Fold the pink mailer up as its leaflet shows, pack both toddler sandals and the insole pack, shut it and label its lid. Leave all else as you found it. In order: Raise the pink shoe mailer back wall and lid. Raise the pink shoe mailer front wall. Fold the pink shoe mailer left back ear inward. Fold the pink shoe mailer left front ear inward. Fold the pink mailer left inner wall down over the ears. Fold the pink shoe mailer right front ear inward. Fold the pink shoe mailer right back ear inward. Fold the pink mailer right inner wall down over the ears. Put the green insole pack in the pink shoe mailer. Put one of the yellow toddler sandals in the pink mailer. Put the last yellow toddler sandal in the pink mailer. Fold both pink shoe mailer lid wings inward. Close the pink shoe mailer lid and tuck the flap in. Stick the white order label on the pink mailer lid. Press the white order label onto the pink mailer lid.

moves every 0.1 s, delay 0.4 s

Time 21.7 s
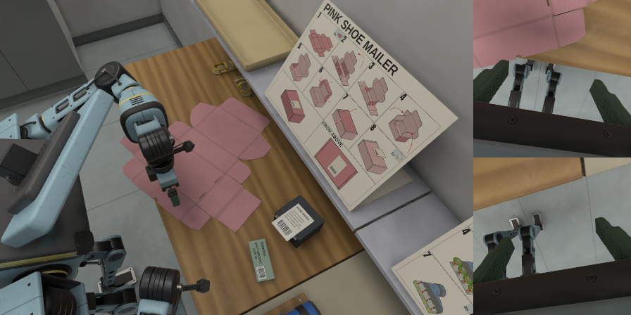C557 R462744292500600499539499408110e446708219 L453727370500600500539499408110e413684436

hold
R500497500 L500497500e503506500
R500489500e503502502 L500489500e507511499
R500481500e505500504 L500481499e508509497
R500478500500500500500e505496505 L500476499500500499500e507504495
R500476500e504493505 L500476500e505501494
R500478500e503493505 L499479500e504500493
R500486500e503497504 L500486500e503504493
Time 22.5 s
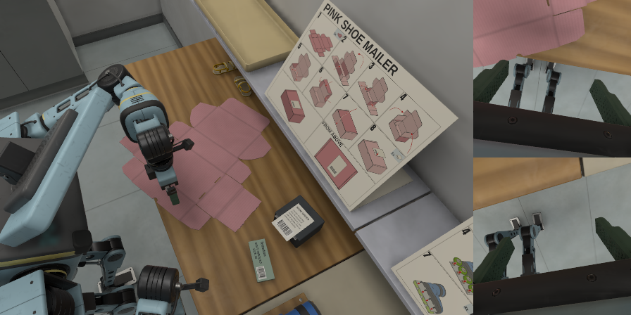C557 R462740292500600499539499408110e446708220 L453723370500600499539499408110e414687435

Re503504504 L501496500500500501500e504511493
Le503509496
L500500500
hold
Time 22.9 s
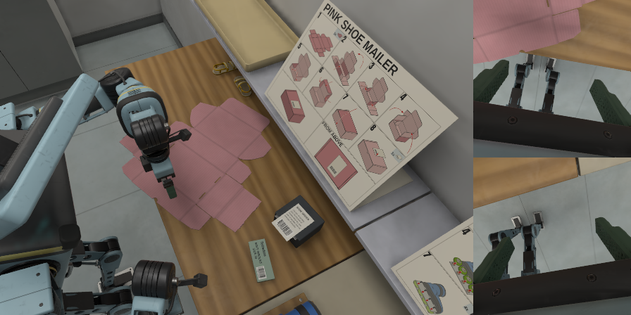C557 R462730292500600500539499408110e448705222 L452713370501600499539499408110e417688433

hold
hold
B498505503
B494512507
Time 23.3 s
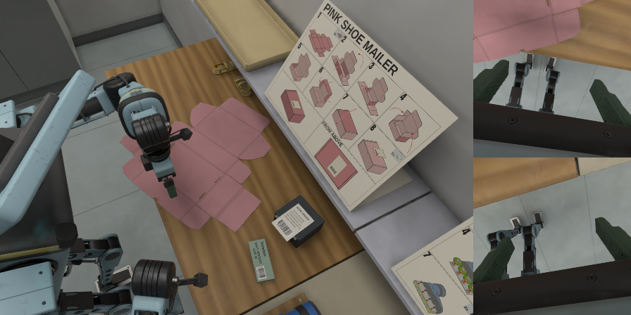C557 R462730292500600499539499408110e448706223 L453713370500600499539499408110e418690431

B490519511
B489523513
B490521512
B494513508
R502501499500500501500
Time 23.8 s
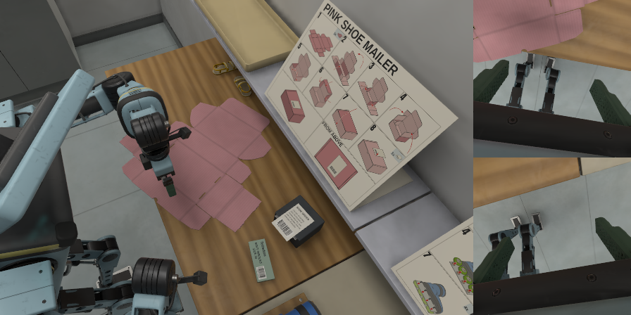C557 R461730294500600499540500408110e448706225 L451713373500600500540500408110e415690434

hold
hold
hold
hold
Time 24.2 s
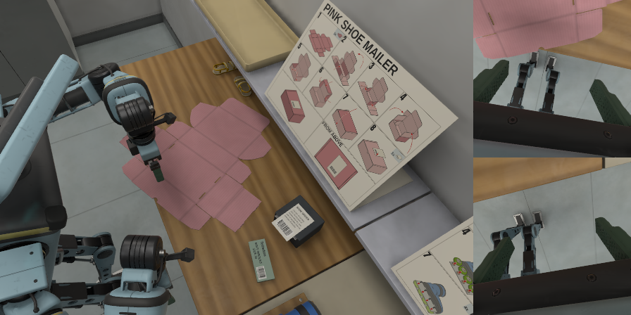C557 R454730305500600499543499410110e444706235 L441713383501600499543499410110e404690442

hold
hold
R515507522503497497485e511499512 L496512524503496496483e485490527
R530513544506494493469e522500526 L490524549506493492466e467479549
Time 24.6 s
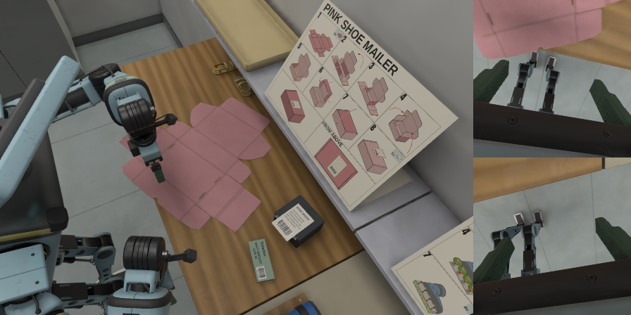C557 R455730304499600499543499410110e445706235 L442713382500600500543499410110e405690442

R535515554506493491500e526507534 L487528561507492491500e459479553
R535515554507492491474e523512534 L487528559507492491465e462494546
R535516552507492491500 L488528556508492491500e464507540
R536516552507493491484 L488527555508492491477
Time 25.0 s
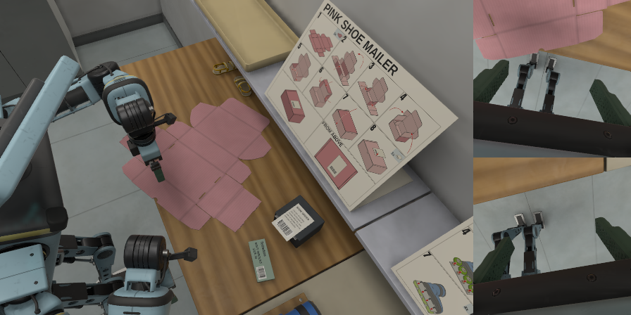C557 R459732310502600502546501411098e449706240 L441717389505600503547501412101e398686453

R535516553507493491500 L487527556507492491500
R535515553508493491483 L487527557507492491480
R535515552508493491500 L487527557508491491500
R535515552507492491483e508509534 L488527556508491491481e457515524
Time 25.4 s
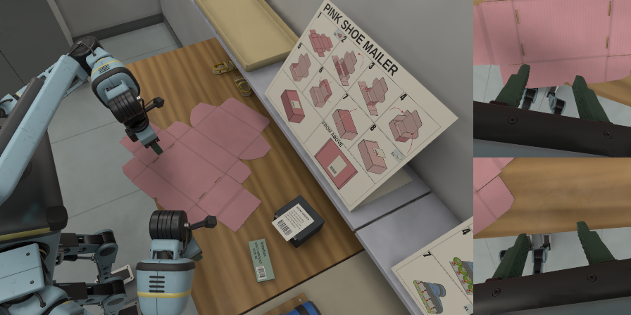C557 R473738330513599511555502416064e457710252 L436728412516598514556503417058e385685467

R535515553507492491500 L488527556507492491500e455514519
R535514553508493490487 L487527557507492491489e455515515
R534515552508493491500 L489529555507493492500e459517511
R534514552507493491495 L493530550506494493500e466515507
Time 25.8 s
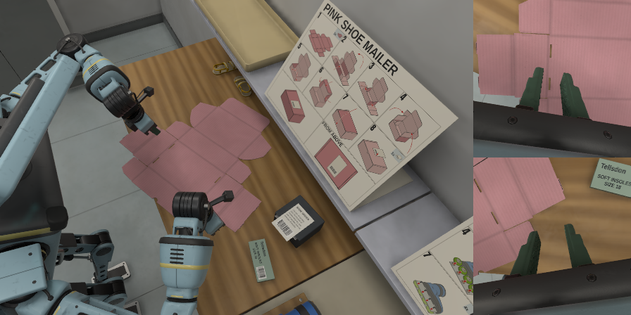C557 R488745353523594523564504423034e463716268 L430740437527592528567503426025e367694481

R534519551506494492500 L499530537
R532521547505495493500 L506525522501499499500
R524524534 L506514509
R515523520 L502504501
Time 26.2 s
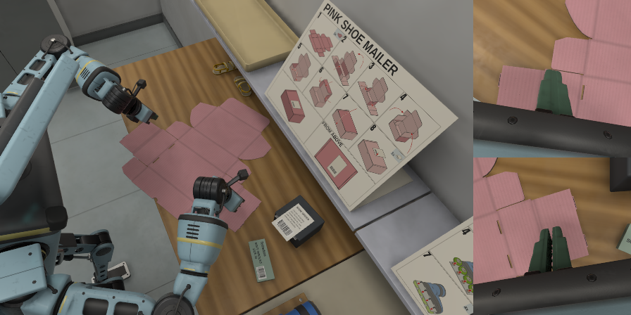C557 R503752376531588536573502431004e465720284 L425752462535584541576501434000e347700488

R507514508501500499500
R502505502
L500500500
hold
